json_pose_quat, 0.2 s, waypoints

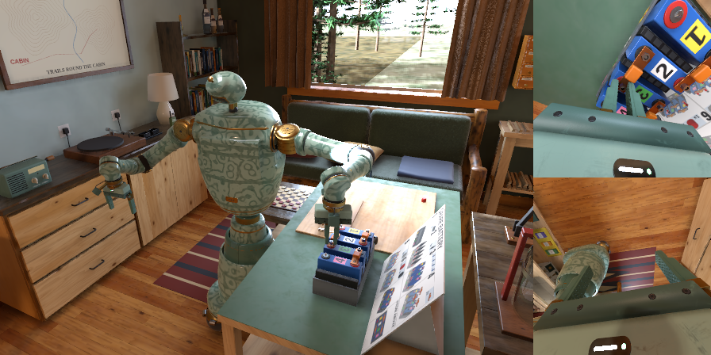R 376 -430 48, -9 -1 -100, 0 -100 0, 110. L 452 502 144, 0 -1 -100, -27 96 -1, 15. Base. Camera 1414 668 802, -85 -34 -41, -36 93 -2
{"right": {"position": [0.376, -0.430, 0.048], "rotation": [0.003, 0.999, 0.001, -0.046], "gripper": 0.110}, "left": {"position": [0.452, 0.502, 0.144], "rotation": [0.001, 0.134, -0.991, 0.003], "gripper": 0.015}, "base": [0.000, 0.000, 0.000]}

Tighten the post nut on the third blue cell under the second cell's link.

{"right": {"rotation": [0.003, 0.999, 0.001, -0.047]}, "left": {"position": [0.451, 0.502, 0.145], "rotation": [-0.002, 0.134, -0.991, 0.001], "gripper": 0.000}}
